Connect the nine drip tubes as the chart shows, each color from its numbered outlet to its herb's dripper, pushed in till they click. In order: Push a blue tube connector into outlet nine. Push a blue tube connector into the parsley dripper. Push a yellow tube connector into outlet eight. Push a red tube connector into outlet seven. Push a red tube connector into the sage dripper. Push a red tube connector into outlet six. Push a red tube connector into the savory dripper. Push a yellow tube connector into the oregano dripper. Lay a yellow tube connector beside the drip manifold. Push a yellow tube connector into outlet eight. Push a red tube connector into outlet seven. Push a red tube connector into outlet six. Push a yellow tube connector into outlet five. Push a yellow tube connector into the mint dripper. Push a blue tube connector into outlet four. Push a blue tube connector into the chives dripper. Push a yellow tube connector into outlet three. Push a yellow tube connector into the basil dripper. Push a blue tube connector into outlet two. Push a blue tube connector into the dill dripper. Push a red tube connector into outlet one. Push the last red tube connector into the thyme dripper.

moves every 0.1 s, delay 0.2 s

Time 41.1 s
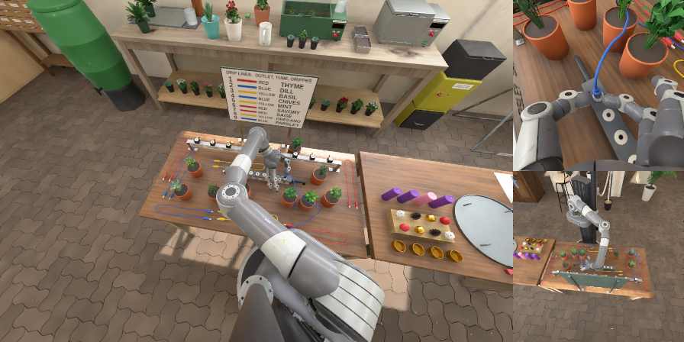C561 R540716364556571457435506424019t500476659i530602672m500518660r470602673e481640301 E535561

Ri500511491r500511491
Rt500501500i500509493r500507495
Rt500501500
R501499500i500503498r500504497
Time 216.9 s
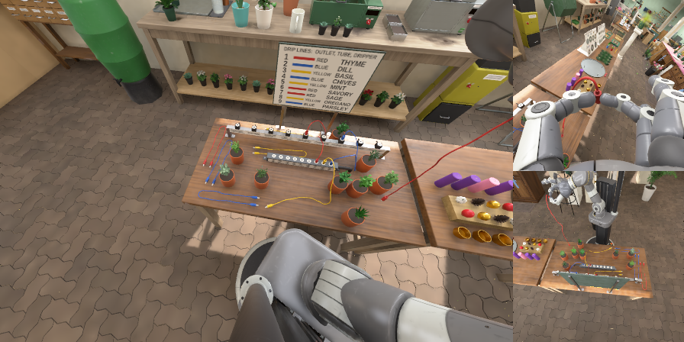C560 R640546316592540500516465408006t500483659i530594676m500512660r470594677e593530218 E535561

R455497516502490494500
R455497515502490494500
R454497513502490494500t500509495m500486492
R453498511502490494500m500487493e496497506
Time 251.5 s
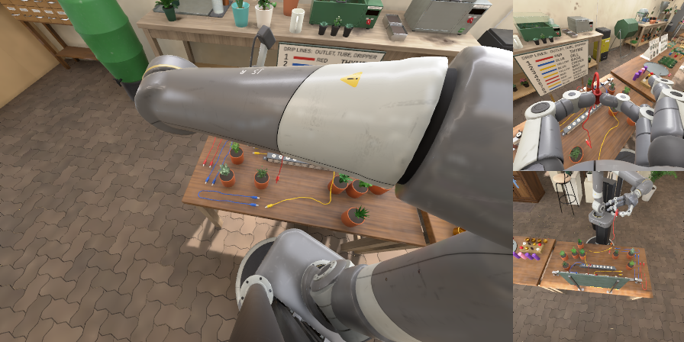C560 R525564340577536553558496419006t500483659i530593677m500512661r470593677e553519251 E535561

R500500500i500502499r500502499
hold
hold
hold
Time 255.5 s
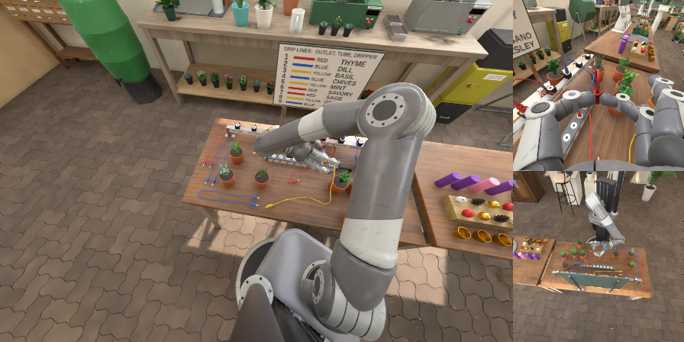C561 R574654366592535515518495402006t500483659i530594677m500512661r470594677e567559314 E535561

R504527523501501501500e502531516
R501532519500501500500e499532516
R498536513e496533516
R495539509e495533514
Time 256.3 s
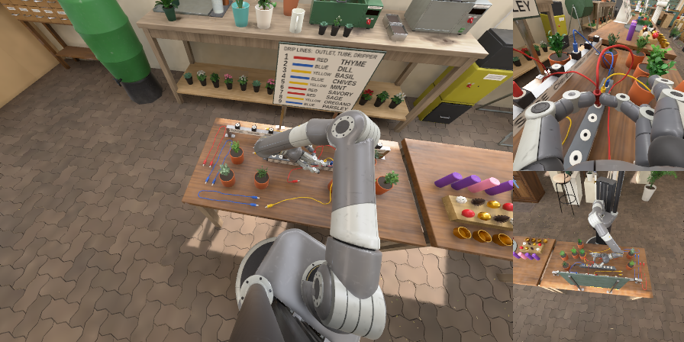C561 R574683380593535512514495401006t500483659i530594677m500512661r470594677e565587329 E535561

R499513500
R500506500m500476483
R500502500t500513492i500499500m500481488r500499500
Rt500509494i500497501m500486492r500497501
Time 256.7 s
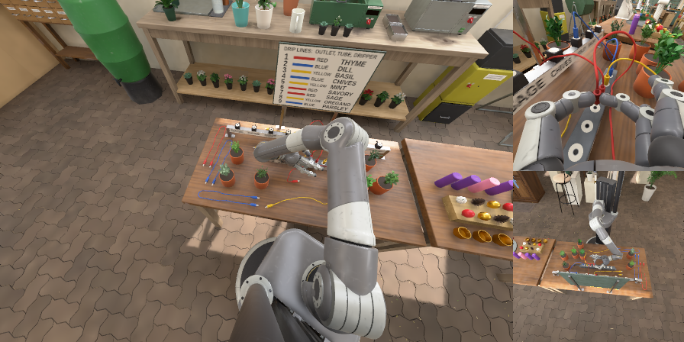C561 R573692381593535512515495401006t500483659i530594677m500511661r470594677e563595331 E535561

Rt500508495i500498501m500488493r500498501
Ri500501500r500501500
R500500500501501500500
R500502500502502499500
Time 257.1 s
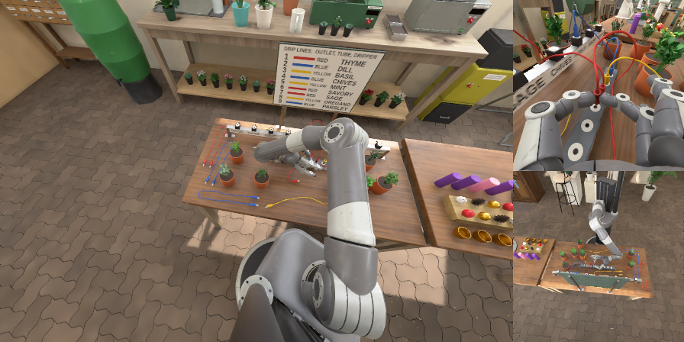C560 R573692381593535512515495401006t500483659i530592677m500512661r470592677e563596331 E535561

R500505500502504497500
R500506501503506496500
R500507501503505496500
R500507500502503498500
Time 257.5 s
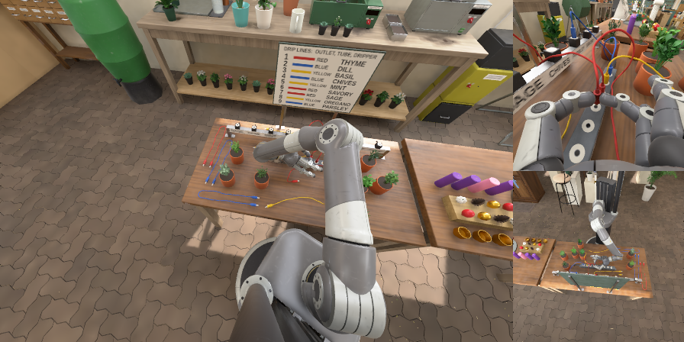C560 R574694381594532509510498401006t500483659i530594677m500512661r470594677e561597332 E535561

R500505499501501499500
R501503499
R500502500
Ri500501499r500501499
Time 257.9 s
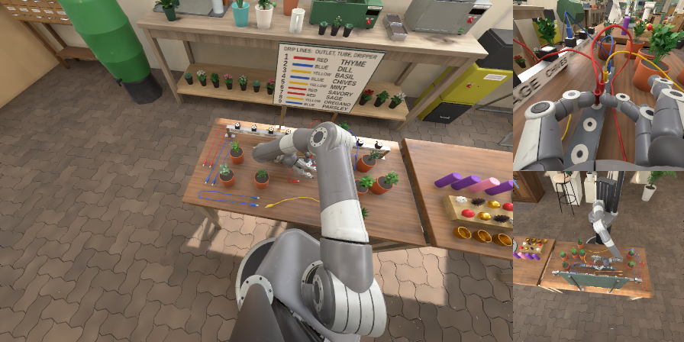C560 R574696381596529506506500400006t500483659i530594677m500512661r470594677e556602333 E535561

Rt500510494m500485491
Rt500512493m500483489
Rt500514491m500480487
R500502500t500515490m500477484
R500504500t500516489m500476483
R500507500
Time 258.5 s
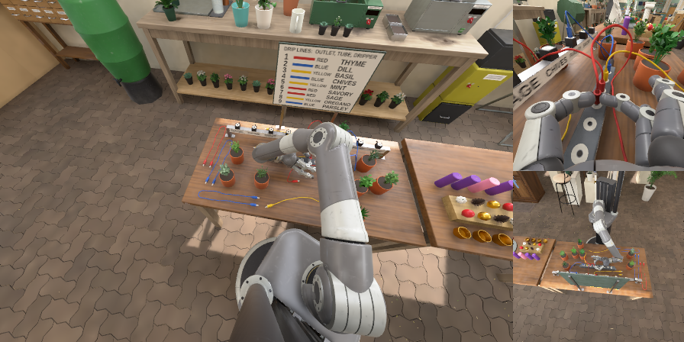C560 R574696381596529506506500400006t500483659i530595676m500512661r470594676e556602333 E535561

R500509500e501508501
R500509499e503509501
R500510500
hold
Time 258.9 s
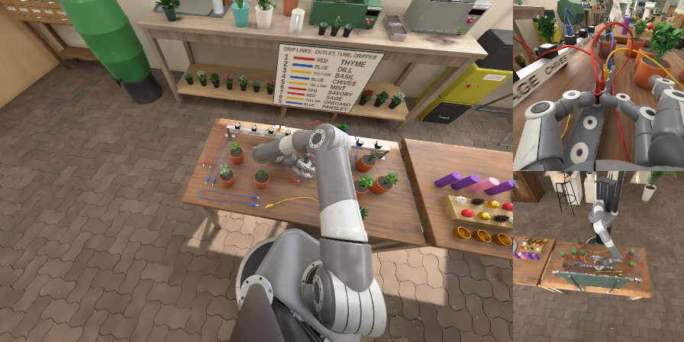C560 R574698381596529506506500400006t500482659i530595676m500512661r470594676e556604334 E535561

hold
R500502500
R500499499
R500498500
hold
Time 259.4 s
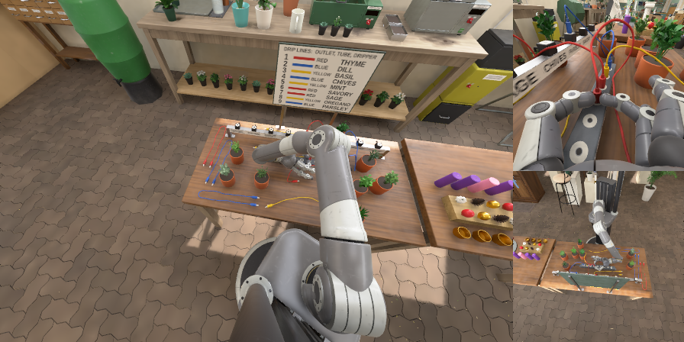C560 R574699381596529506506500400006t500483659i530595676m500512661r470594676e556605334 E535561

Rt500515490i500499500m500478486
Rt500516489m500476484
Rt500515490m500478485
Rt500507496i500501500m500489494
Rt500499500m500501500
Rt500498500m500502500
Rt500496500m500503500
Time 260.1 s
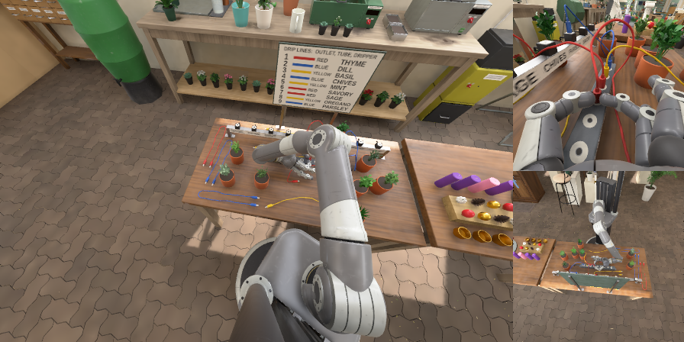C561 R573699381595529506506500400006t500482659i530594676m500511661r470594676e556604333 E535561

Rt500495500m500504500
Rt500492500i500514492m500510500r500514493
Rt500495499i500517491r500517491
Ri500517490m500506499r500521488
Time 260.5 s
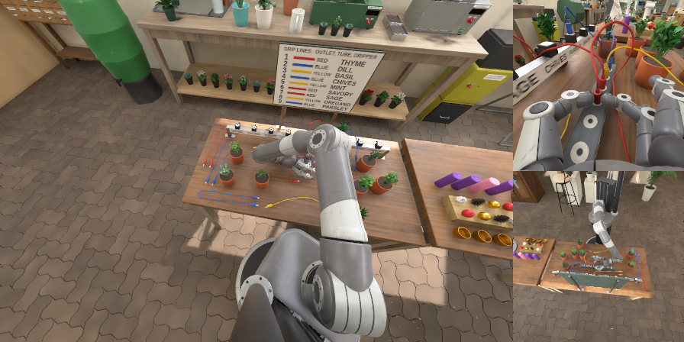C561 R573699381596529506506500400011t500480659i530595676m500514661r470594676e556604333 E535561

Ri500514490r500517488
Ri500513490r500513490
Rr500506495
hold
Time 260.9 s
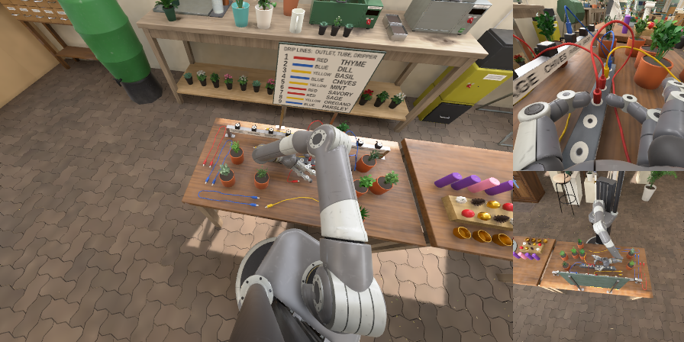C561 R573699381596529506506500400024t500475658i530613666m500522660r470618663e556604333 E535561

R497499499t500501500i500503497r500504496
R493497499i500502498
R485493502i500502499r500502498
R476489505r500504496
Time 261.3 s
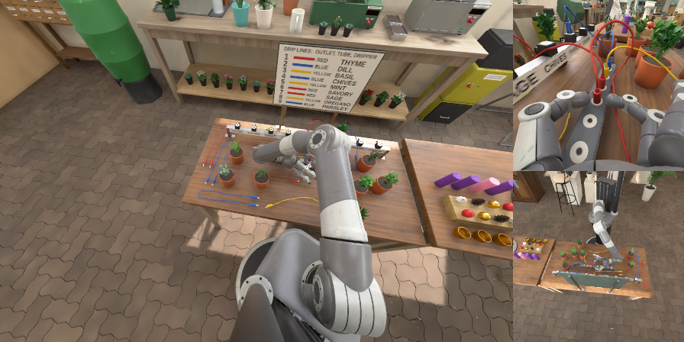C561 R573699381596529506506500400024t500475658i530623658m500522660r470623659e555604333 E535561

R473479506500501502500e485489499
R475468505500501503500e492478496
R481460500500499504500e499466493
R485458494499498506500e507459490
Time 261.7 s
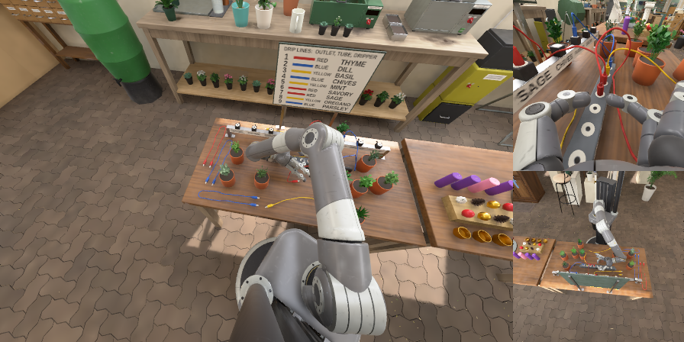C561 R563691383595531506506500400024t500475658i530625657m500522660r470622660e549598333 E535561

R489462490499495507500e514458488
R492472489499491507500e520466488
R492482489498488506500e524475489
R492488489497486507500e527481490
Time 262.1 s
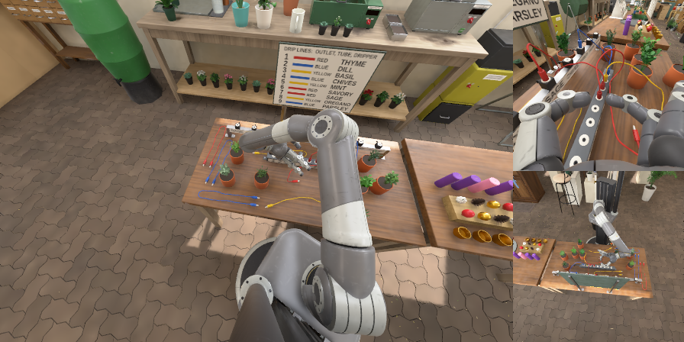C560 R556675380591540512513500401024t500475658i530625657m500522660r470622660e555581328 E535561

R492491489497485507500e529483489
R492491489497485507500e530487489
R491492489496484507500e532490488
R492491490496484506500e533492487
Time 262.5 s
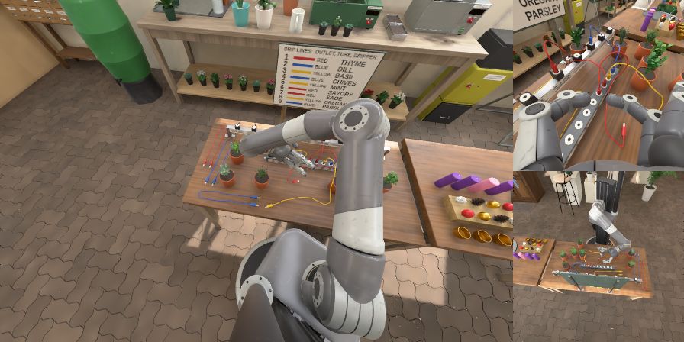C560 R552670376582550530535499406024t500475658i530625657m500522660r470622660e567573323 E535561

R493491490496484506500e533496487
R492492490495484506500e535498486
R492492490494484506500e536501486
R492492490494484506500e536504485
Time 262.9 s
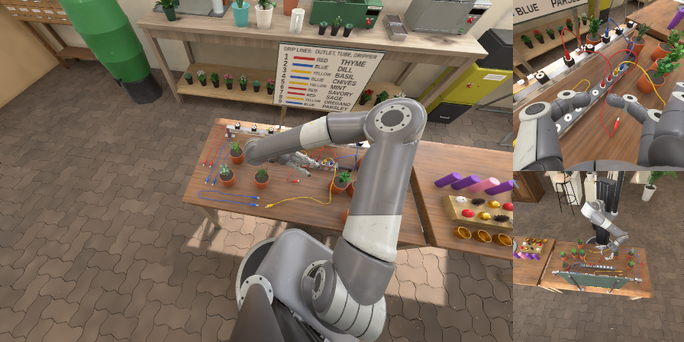C560 R548666372569558543554498416024t500475658i530625657m500522660r470622660e579571318 E535561

R492492490494484505500e536508485
R492491490494484505500e536511484
R492491491494485505500e535514484
R492492491494484504500e534516484
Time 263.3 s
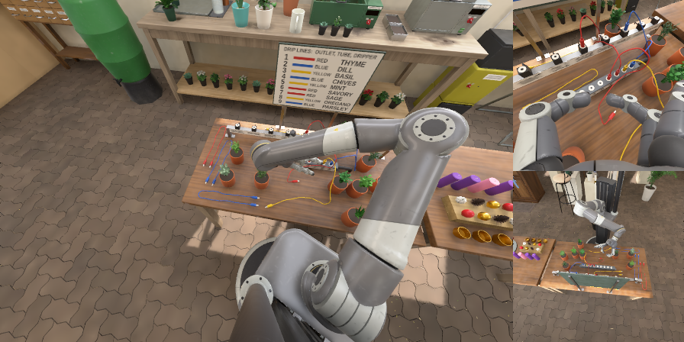C560 R544663368552567553574496432024t500475658i530625657m500522660r470622660e594572312 E535561

R492492491493484503500e531518485
R492492491493484503500e529520486
R493493491493485503500e527522486
R494493492493485503500e523523487
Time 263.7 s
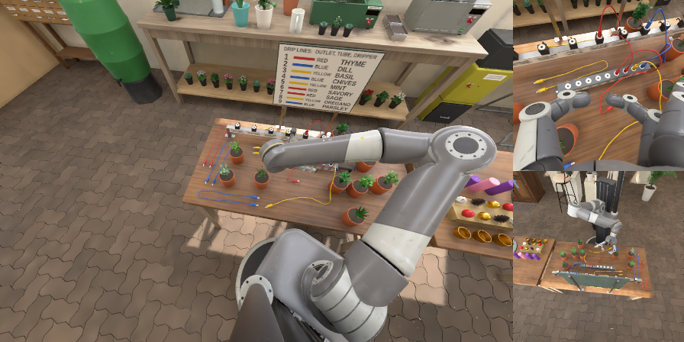C560 R540659364534575556588495453024t500475658i530625657m500522660r470622660e609579305 E535561

R496495494492485502500e522524488
R499497496492485502500e520525488
R501500497491485501500e518526489
R502500497491485501500
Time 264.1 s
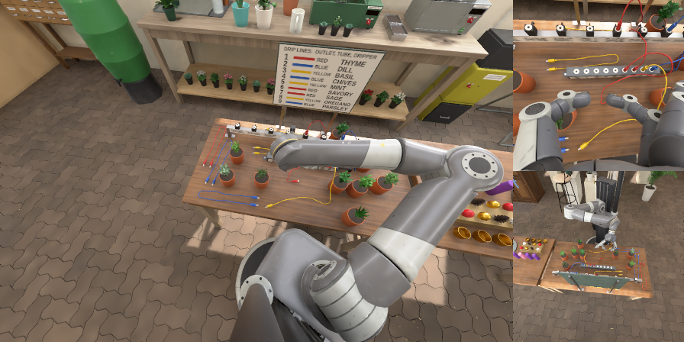C560 R537656360518583553597494475024t500475658i530625657m500522660r470622660e619588300 E535561

R502501497491486500500
R502501498491486499500e508518496
R502501498491486499500
R502501498492486498500
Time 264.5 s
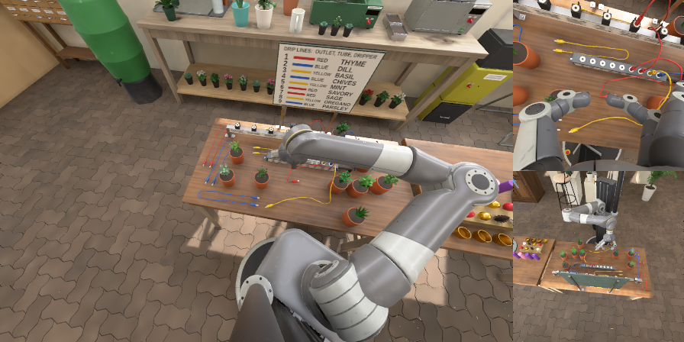C560 R537656359507589544600493499024t500475658i530625657m500522660r470622660e626598295 E535561

R502501497492486498500
R502501497491486498500e498508503
R502501498491486497500
R501501499492486496500
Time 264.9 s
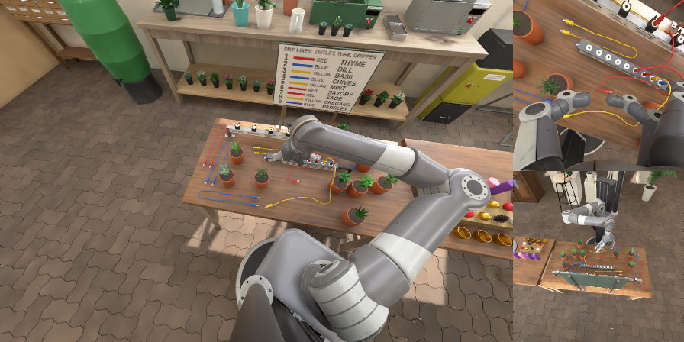C560 R538657357500594533597492521024t500475658i530625657m500522660r470622660e627603295 E535561

R501501498492486495500e494499508
R501501497492487495500
R501501498493487495500
R501501498493486495500
